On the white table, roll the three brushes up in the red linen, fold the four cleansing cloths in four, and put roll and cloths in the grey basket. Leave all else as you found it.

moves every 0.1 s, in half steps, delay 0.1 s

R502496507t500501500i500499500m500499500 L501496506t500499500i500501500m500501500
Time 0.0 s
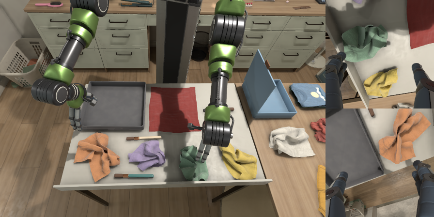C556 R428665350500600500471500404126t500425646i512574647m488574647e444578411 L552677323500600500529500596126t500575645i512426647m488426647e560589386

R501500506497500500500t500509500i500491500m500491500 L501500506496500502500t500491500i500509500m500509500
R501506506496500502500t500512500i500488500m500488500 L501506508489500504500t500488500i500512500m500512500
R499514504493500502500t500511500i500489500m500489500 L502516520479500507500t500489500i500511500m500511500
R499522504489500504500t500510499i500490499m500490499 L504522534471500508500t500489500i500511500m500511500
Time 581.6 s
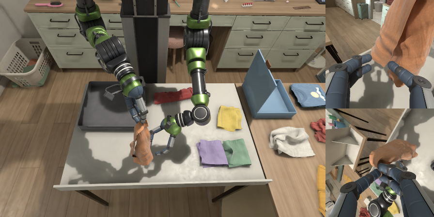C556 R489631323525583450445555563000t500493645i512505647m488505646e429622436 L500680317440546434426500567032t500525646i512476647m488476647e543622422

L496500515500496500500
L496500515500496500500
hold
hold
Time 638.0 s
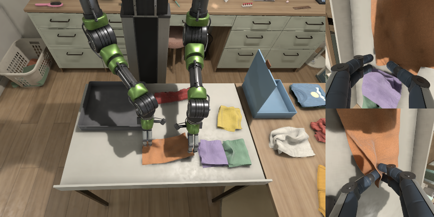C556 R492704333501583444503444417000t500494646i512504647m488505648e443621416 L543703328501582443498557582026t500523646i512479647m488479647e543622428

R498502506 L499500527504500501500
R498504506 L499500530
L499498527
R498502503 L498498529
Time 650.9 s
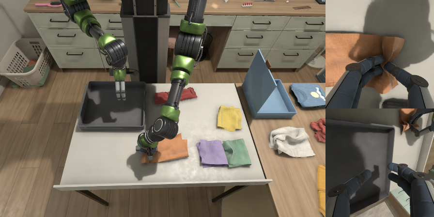C556 R459677383501588453511453412033t500474646i512524647m488524647e408614461 L493710325500600499400500492000t500516643i512500646m488501645e533616401

L502504504
hold
hold
L502506504
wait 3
L503490502i500510495
L505480504
L508462503
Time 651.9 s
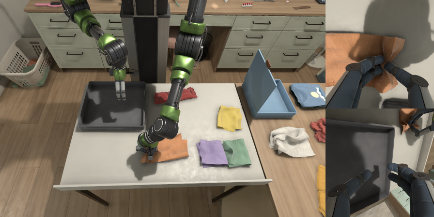C556 R459677383501588453511453412033t500474646i512524647m488524647e408614461 L493709325500600500400500492000t500516643i512500646m488501645e533616401

L509448505i500510495
L509436505
L509432505
L509432502t500490497
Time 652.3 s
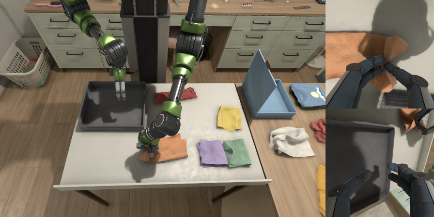C556 R459677383501588453511453412033t500474646i512524647m488524647e408614461 L495701326500600500400500492000t500516643i512501646m488502645e535618405

L509432502
L509434502497500500500
L508432503493500499500i500510495
L508432503488500498500m500510495
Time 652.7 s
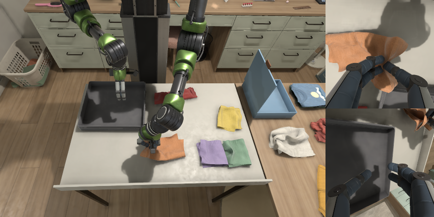C556 R459677383501588453511454412033t500474646i512524647m488524647e408614461 L496690325500600499400500492000t500516643i512501646m488501645e536619409

L508432506486500499500
L508432506483502499500
L508434506483502499500
L505432504480502499500i500511495
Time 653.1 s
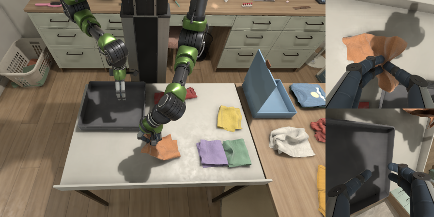C556 R459677383501588453511453412033t500474646i512524647m488524647e408614461 L497678326501599489400500493000t500516643i512501646m488502646e538621416

L505434504480502499500
L502432504480502499500
L502434504483502499500t500490496
L499432504484502498500
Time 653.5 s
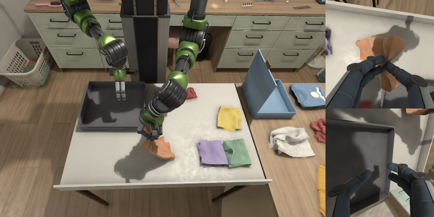C556 R459677383501588453511454412033t500474646i512524647m488524647e408614461 L498668326501598479400500494000t500516643i512501646m488502646e539622420

L496434505484504498500
L496436505484504498500
L495442503486504499500
L496454505488504498500
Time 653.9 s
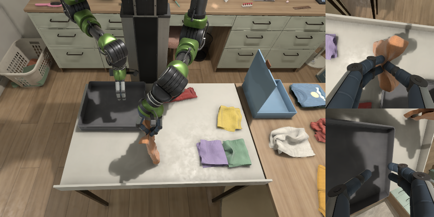C556 R459677383501588453511453412033t500474646i512524647m488524647e408614461 L497657326501595470400500496000t500516643i512501646m488502646e540622424

L498466503491502498500
hold
L500490503497500500500
hold
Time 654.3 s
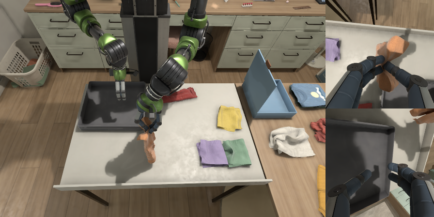C556 R459677383501588453511453412033t500474646i512524647m488524647e408614461 L497653326502594466400501497000t500516643i512501646m488502646e540622425

hold
hold
hold
hold
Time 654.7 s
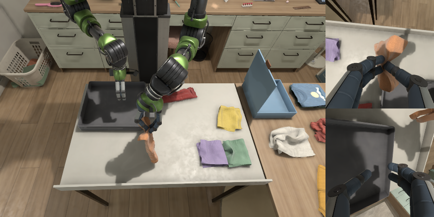C556 R459677383501588453511453412033t500474646i512524647m488524647e408614461 L497652326502594466400501497000t500516643i512501646m488502646e540622425

hold
hold
hold
hold
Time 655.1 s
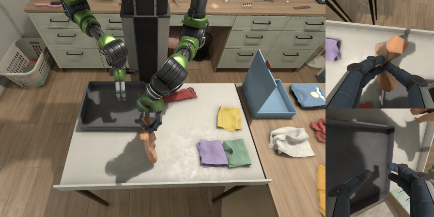C556 R459677383501588453511453412033t500474646i512524647m488524647e408614461 L497652326502594466400501497000t500516643i512501646m488502646e540622425

hold
hold
hold
hold
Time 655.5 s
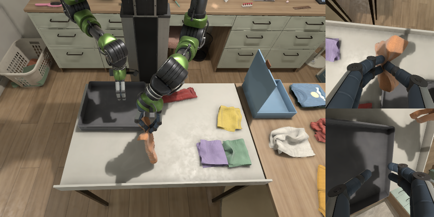C556 R459677383501588453511453412033t500474646i512524647m488524647e408614461 L497652326502594466400501497000t500516643i512501646m488502646e540622425

hold
hold
hold
hold
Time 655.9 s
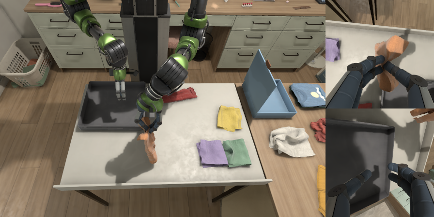C556 R459677383501588453511453412033t500474646i512524647m488524647e408614461 L497652326502594466400501497000t500516643i512501646m488502646e540622425

hold
hold
L506506499
L515514497
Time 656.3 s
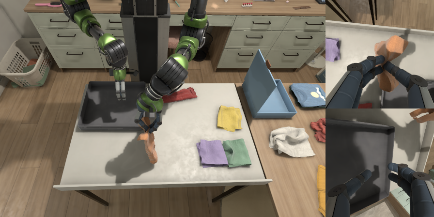C556 R459677383501588453511453412033t500474646i512524647m488524647e408614461 L497652326502594466400501497000t500516643i512501646m488502646e540622425

L527524496499500502500
L538528497
L544528499
L548526500502500501500
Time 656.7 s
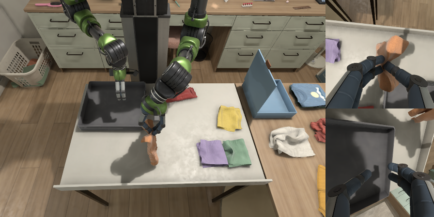C556 R459677383501588453511453412033t500474646i512524647m488524647e408614461 L501656325501594466400500497000t500516643i512501646m488502646e541622426

L552524503
L553522504504500501500
L554518502506500499500
L554516502506500499500
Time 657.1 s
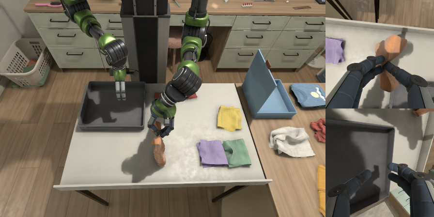C556 R460677383501588453511453412033t500474646i512524647m488524647e408614461 L509660325500594467400499497000t500516643i512501646m488502646e542622428

L554514502506500499500
L554516502506500499500
L554516502506500499500
L554518502506500499500
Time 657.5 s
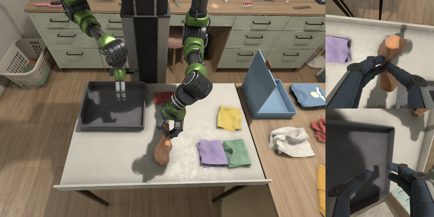C556 R460677383501588453511453412033t500474646i512524647m488524647e408614461 L518663326500596470400500497000t500516643i512501646m488502646e542622428

L553518504506500499500
L553522504506500499500
L552524503506500499500
L549526503
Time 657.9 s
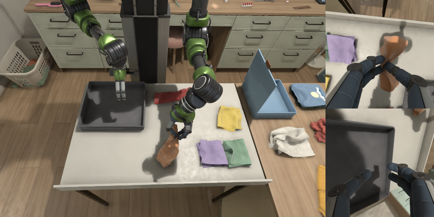C556 R460677383501588453511453412033t500474646i512524647m488524647e408614461 L527667326500596473400500497000t500516643i512501646m488502646e543622427

L549528503504500498500
L546530503504500498500
L546532503
L544534502504500501500
